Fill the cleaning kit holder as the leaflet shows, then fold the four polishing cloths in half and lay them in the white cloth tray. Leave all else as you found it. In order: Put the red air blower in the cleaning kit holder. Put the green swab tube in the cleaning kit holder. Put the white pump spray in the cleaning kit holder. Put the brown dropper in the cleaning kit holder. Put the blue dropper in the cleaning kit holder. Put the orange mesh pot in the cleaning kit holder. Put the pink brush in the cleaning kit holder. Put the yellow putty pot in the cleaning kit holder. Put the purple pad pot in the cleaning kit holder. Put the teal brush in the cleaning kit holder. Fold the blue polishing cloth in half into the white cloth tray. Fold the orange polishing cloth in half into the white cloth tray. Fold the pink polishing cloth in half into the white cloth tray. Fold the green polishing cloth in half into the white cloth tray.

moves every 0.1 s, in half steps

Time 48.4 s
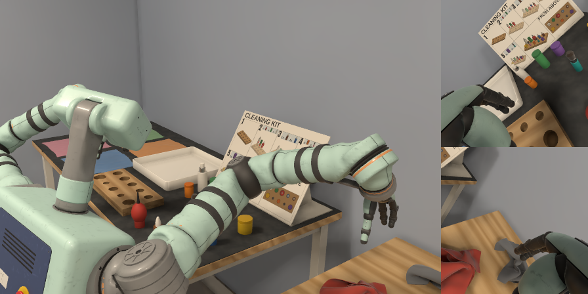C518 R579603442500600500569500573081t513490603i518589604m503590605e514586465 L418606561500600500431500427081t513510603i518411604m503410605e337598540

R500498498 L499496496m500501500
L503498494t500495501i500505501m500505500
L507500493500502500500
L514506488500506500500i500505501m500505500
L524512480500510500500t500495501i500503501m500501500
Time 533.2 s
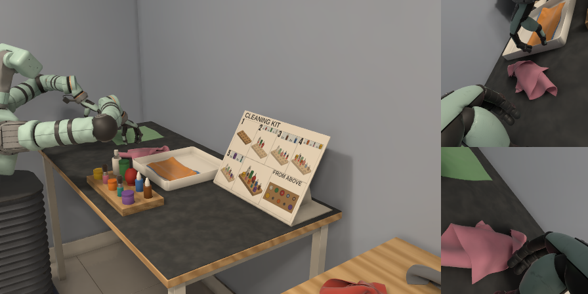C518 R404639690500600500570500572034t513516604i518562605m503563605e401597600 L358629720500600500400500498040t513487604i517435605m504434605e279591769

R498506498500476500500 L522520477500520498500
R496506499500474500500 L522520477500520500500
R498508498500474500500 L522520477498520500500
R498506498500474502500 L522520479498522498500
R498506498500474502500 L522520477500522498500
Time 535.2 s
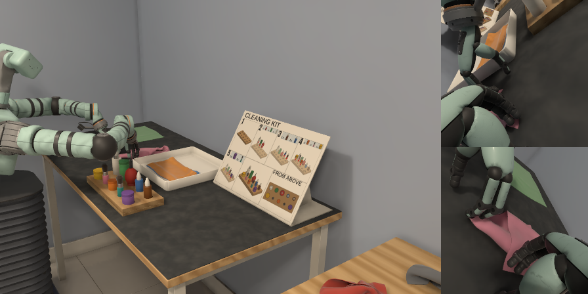C518 R404657690500600500517500599034t513516604i518562605m503563605e401612593 L377657705500600500409500541040t513487604i517435605m504434605e299617761

L498498500
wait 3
R498498500 L498498500
R498500500 L498500500
R496502499 L496502499
L496502499
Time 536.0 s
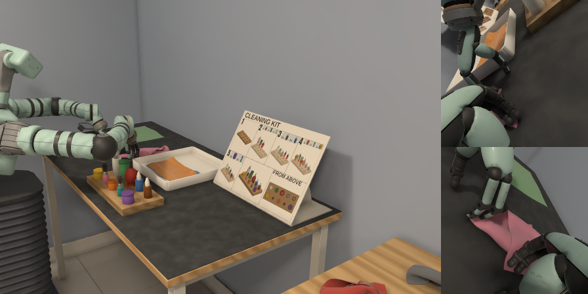C518 R404658690500600500517500599034t513516604i518562605m503563605e401612593 L377658705500600500409500541040t513487604i517435605m504434605e299617761

R498500500 L498502500
R498500500 L498502500
R498502500
R498502500 L498502500
R498502498
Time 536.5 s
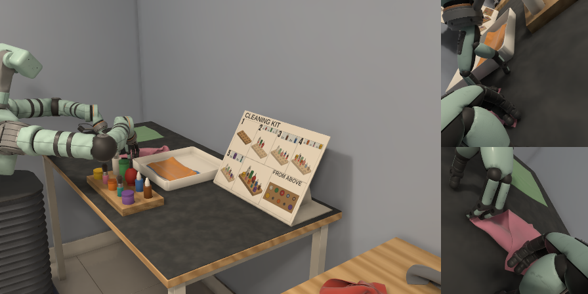C518 R404658690500600500517500599034t513516604i518562605m503563605e401613593 L377659705500600500409500541040t513487604i517435605m504434605e299618761

R498504498
hold
Lm500500501
R498502500
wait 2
Ri500501501 L496500501
L495500503
L493502507
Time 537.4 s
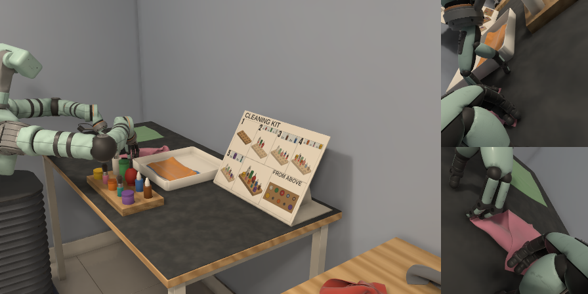C518 R404658690500600500517500599034t513516604i518562606m503563605e401613593 L376659705501600500409500542041t513487604i517435605m504433605e298618762

Rm500499501 L489502514500500502500
L486502520m499502501
L484502522
R498502500 L484504524501500504500m499504500
Rm501499500 L483504526m499506499
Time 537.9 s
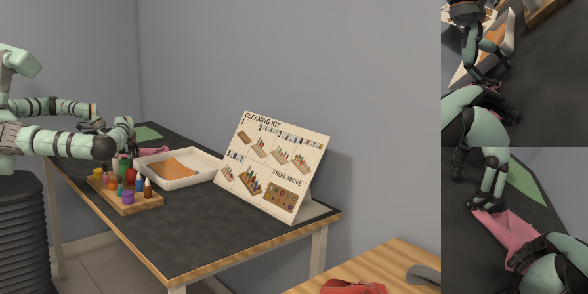C518 R404658690500600500517500599034t513516604i518562606m503563606e401613593 L373658710500600500409500542043t513487604i517435605m504429606e294617764

Ri501501500 L483504526m499508499
Ri501501499 L482502523501498504500m499509499
R498502500496500501500 L482502523m499509499
L482502523m499509499
Ri500501500m500499500 L482502523501500504500m500508499
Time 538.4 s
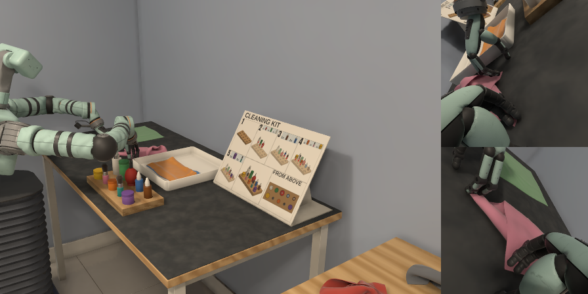C518 R404658690500600499517501599034t513516604i518563605m504562605e401613594 L369658715498600500409498542040t513487604i517435605m503435605e289616767

R498502500498498500500i499500500 L480500521
L478500519
L479500517
R498502498496500501500i500500501 L479502517m500502500
L477502516m500501500
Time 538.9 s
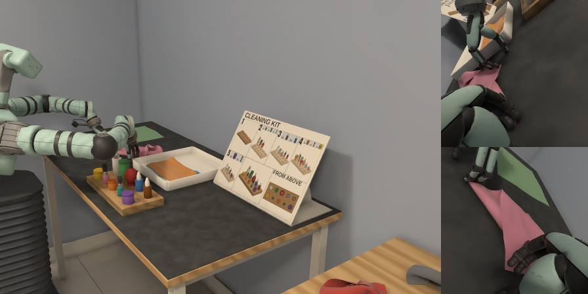C518 R404658690499600498516502599034t513516604i518563605m504562605e401612594 L364659720497600501409497542038t513487604i517435605m503437605e283616769

R498502500 L477500516m501500500
L477502516
Rm499500500 L477502514m500501500
L477502516
R496502497496500499500 L477502516
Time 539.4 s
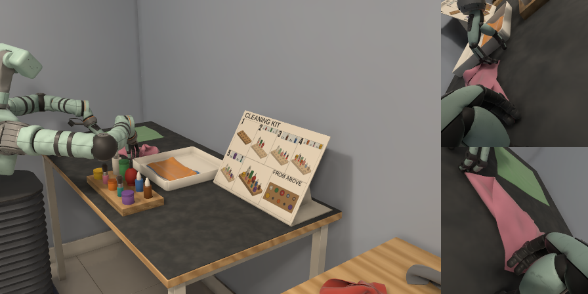C518 R404658690499600498516502599034t513516604i518563606m503562605e401612594 L358658724498600501409497542040t513487604i517435605m503433605e276615772

L477502516
R498504500 L475502514m500504500
Rm501500500 L475502514
L477502516
L479502515m500505500
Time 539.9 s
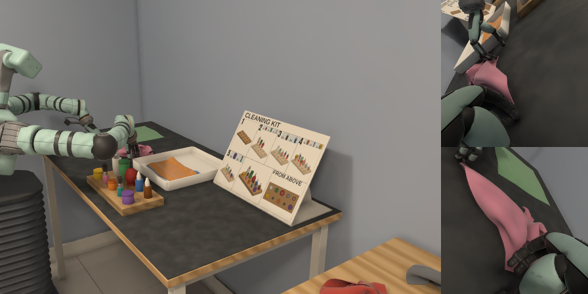C518 R404658690500600497516503599034t513516604i518563606m504562605e401612595 L353659728497600501409497542040t513487604i517435605m503435605e269613773

L482502511
Ri500499499 L489502506
Rm500501500 L493502505m500502500
hold
Ri500499500 Lm500502500
hold
Rm500501501 Lm500502500
R498500498 L498500502
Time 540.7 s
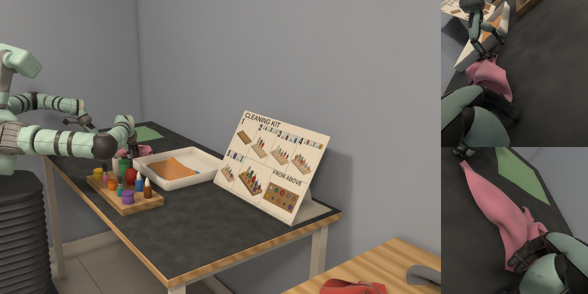C518 R404658690500600497516503599034t513516604i518563605m504563605e401612595 L351659729497600501409497542040t513487604i517435605m503435605e267613774

R498498498 L498496502500498502500
R498492498500502500500i500498501 L496486501500494500500m500501500
R496484497500506500500 L496474499500492498500
R496474497502508500500i500500501 L496466497500490498500m500498500
R496468497502508500500i500501500 L496458497498488498500
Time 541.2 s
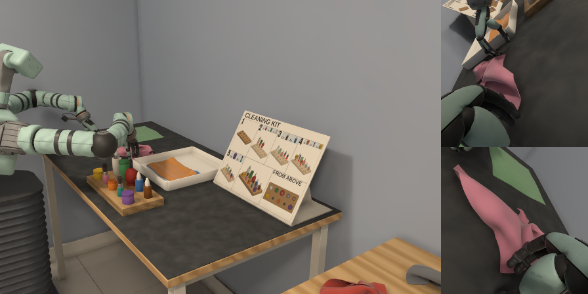C518 R404655690499600498521503598034t513516604i518562606m504563606e401610594 L350653729498600500407498536039t513487604i517435605m503435605e266610774

R496466497502510500500m500499499 L496460497498482498500
R494466497502514498500 L500470498500476498500
R494470497502518498500 L502476498500472498500
R494472499500522500500 L502476498500470500500
R492472499500524500500 L502476498500470500500
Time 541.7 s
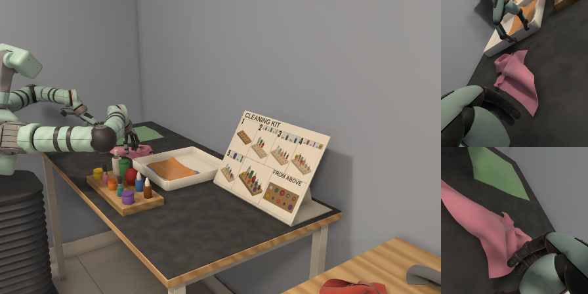C518 R403646690499600499537501593034t513516604i518563606m504562605e401605594 L351645729499600500401499511040t513487604i517435605m503434605e266604774

R490472498500524500500 L503476496502470500500
R490472498500524500500 L503474496502470500500
R488472498500524500500 L503474494500472500500
R488470498498524500500 L503476494500472500500
R490470498498522498500 L503474496500470500500
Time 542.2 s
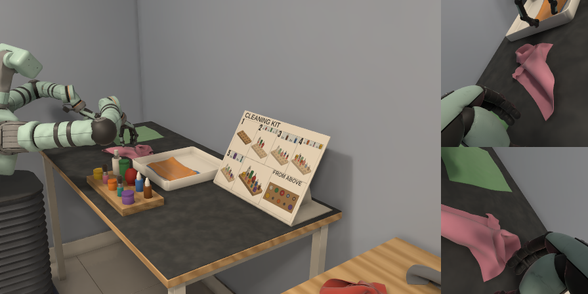C518 R400639689499600499557501582034t513516604i518563606m504562605e401599597 L352639728499600500401499483040t513487604i517435605m503434605e271598772

R492472499500522498500 L502474498500470500500
R490474498500522500500 L503476496502472500500
R490478498500518500500 L503478496502476500500
R492482499500514500500 L503480496500480498500
R494486499500510500500 L501486496500484498500
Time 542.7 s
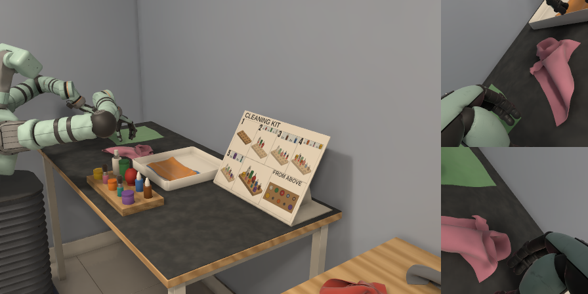C518 R399634689499600499571501571034t513516604i518563606m504562605e401594600 L353634728500600500408500460040t513487604i517435605m503434605e277592770

R496490499500506500500 L500490498500490500500
L500492498500494500500
R498496500500502500500 L498496498
hold
hold
hold
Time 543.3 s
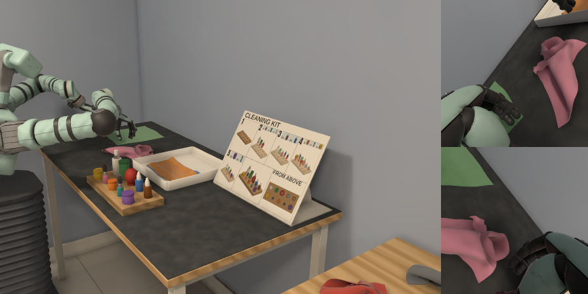C518 R398633689499600499573501569034t513516604i518563606m504562605e401593601 L354633728500600500410500456040t513487604i517435605m503434605e278590769

R500500500t500501500i500498499m500499500 L500498498500502500500t500495500i500504500m500505500
R502502502t500504499i500495499 L505502497500504500500t500496500i500502501m500502500
R503506507500502500500t500502500i500497500 L509506495500508500500t500498500m500502500
R505510509i500499500 L513510494500510500500t500499500m500501500
R506516513500504498500t500505500i500498500m500499500 L517516493500514500500t500495499i500504499m500503499
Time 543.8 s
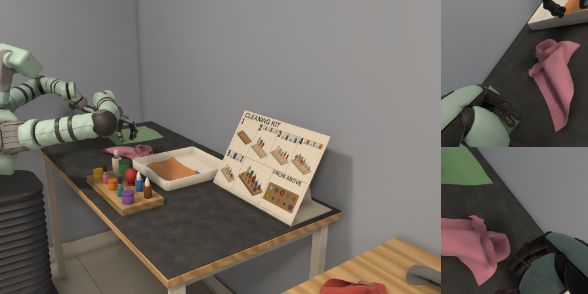C518 R400635691499600499573501568029t513518604i518559605m504561605e401594602 L356636727499600500407499463034t513484604i517437606m504438605e280593770

R509520518t500499500i501500500 L522520492500516500500t500499500i500503500m500501500
R511520520500504498500t500503499i500497499 L524520490500518500500t500495499i500505499m500502500
R511522520502506500500t500500501i500500501m500499500 L524520490500518498500t500501500i501500500m500500501
R511522518t500502500i500499500m500500501 L524522490500518498500
R509522518500504498500t500505499i500497499m500499500 L524520490500518500500i500498500
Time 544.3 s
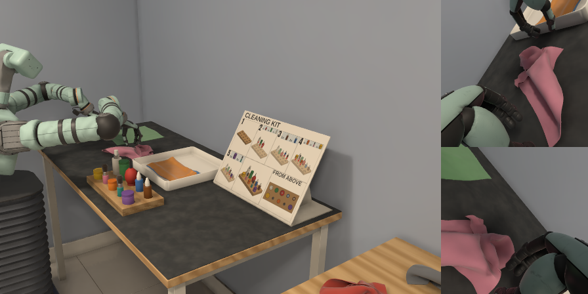C518 R403642697500600499576501565025t513521604i518557605m504560605e401598608 L364642725499600500402499479029t513481604i518440605m504439606e284600769

R509524518500506498500t500499500i500501500m500498500 L524522492500520500500
R507524516 L519524493498520498500
R505528509502502498500t500497501 L514528492498514498500
R501530504 L509530495500508498500
R500530500 L503532494500506500500
